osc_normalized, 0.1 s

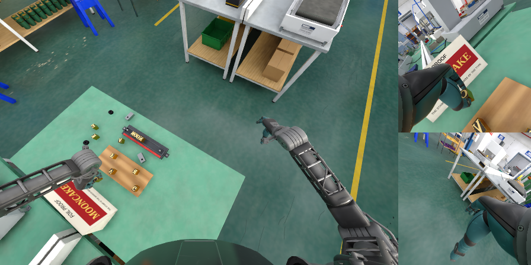R 479 -330 900, 0 0 -100, 100 0 0, 96, tips 15 -12 123, 21 106 124, 4 106 125, -13 107 122. L 238 515 863, 0 0 -100, 64 -77 -1, 10, tips 15 -29 124, 16 -65 125, 7 -45 63, -10 -42 56. Camera 216 0 1565, 36 0 -93, 0 -100 0

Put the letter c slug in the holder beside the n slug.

[0.001, -0.001, 0.001, 0.000, 0.000, 0.000, -1.00, 0.000, 0.000, 0.000, 0.000, 0.000, 0.000, 0.000, 0.000, 0.000, 0.000, 0.000, 0.000, 0.076, -0.073, 0.069, 0.003, 0.001, 0.031, 1.00, 0.000, 0.000, 0.000, 0.000, 0.000, 0.000, 0.000, 0.000, 0.000, 0.000, 0.000, 0.000]
